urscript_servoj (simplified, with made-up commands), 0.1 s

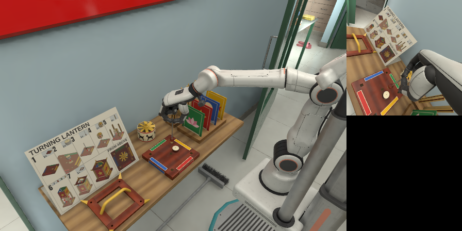R joints -29 -9 111 -4 44 -23, 511 298 222, 6 4 -100, 80 59 7, 0, tips 24 54 154, 27 75 156, 9 64 89, -14 60 80, -31 59 73. Torso joints 389. Base. Camera -145 899 948, 58 -54 -61, -66 -75 3
servoj([-0.5102, -0.1656, 1.9321, -0.0713, 0.7709, -0.4035])
rq_move(255)
set_thumb([0.024, 0.054, 0.154])
set_index([0.027, 0.075, 0.156])
set_middle([0.009, 0.064, 0.089])
set_ring([-0.014, 0.060, 0.080])
set_little([-0.031, 0.059, 0.073])
set_torso([0.389])
set_base([0.000, 0.000, 0.0000])

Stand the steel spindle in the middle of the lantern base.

servoj([-0.5363, -0.1560, 2.0151, -0.0431, 0.6549, -0.3516])
set_thumb([0.025, 0.063, 0.149])
set_index([0.028, 0.065, 0.151])
set_little([-0.030, 0.059, 0.073])
set_base([0.000, 0.000, 0.0001])
